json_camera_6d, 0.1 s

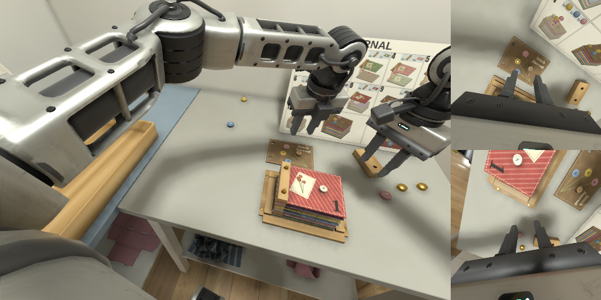R 320 30 419, -7 71 70, -42 -66 63, 34. L 202 -54 515, -1 59 81, 100 -6 5, 34. Base. Head 25 46. Camera 438, 0 -70 -72
{"right": {"position": [0.320, 0.030, 0.419], "rotation": [-0.904, 0.250, -0.347, -0.422, -0.656, 0.627], "gripper": 0.034}, "left": {"position": [0.202, -0.054, 0.515], "rotation": [-0.080, -0.809, 0.583, 0.997, -0.059, 0.054], "gripper": 0.034}, "base": [0.000, 0.000, 0.000], "head": [0.440, 0.801]}

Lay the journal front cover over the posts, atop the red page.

{"right": {"position": [0.385, 0.032, 0.430], "rotation": [-0.766, 0.435, -0.473, -0.642, -0.552, 0.532], "gripper": 0.034}, "left": {"position": [0.216, -0.039, 0.525], "rotation": [-0.079, -0.819, 0.568, 0.997, -0.061, 0.052], "gripper": 0.034}, "base": [0.000, 0.000, 0.000], "head": [0.439, 0.801]}
